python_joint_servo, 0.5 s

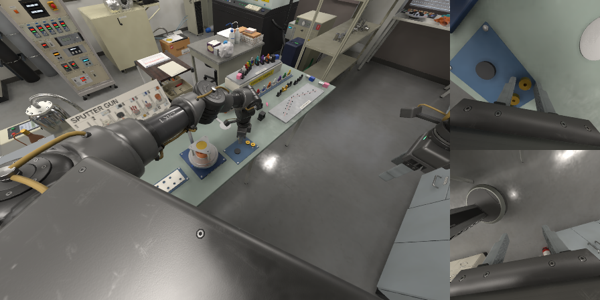R joints 127 41 -123 115 -72 21 98, 480 -310 1181, 0 0 -100, 88 -48 0, 69. L joints 77 1 -116 33 -64 14 53, 645 171 874, 0 0 -100, 97 26 0, 38. Torso joints 864. Base. Camera 116 29 1548, 51 23 -82, 41 -91 0
right.servo_j([2.209, 0.711, -2.140, 2.002, -1.260, 0.375, 1.718])
right.gripper.move(0.069)
left.servo_j([1.341, 0.023, -2.030, 0.576, -1.116, 0.245, 0.928])
left.gripper.move(0.038)
torso.move(0.864)
base.move(0.000, 0.000, 0.000)

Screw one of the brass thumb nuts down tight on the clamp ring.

left.servo_j([1.341, 0.027, -2.026, 0.586, -1.116, 0.237, 0.931])
left.gripper.move(0.018)
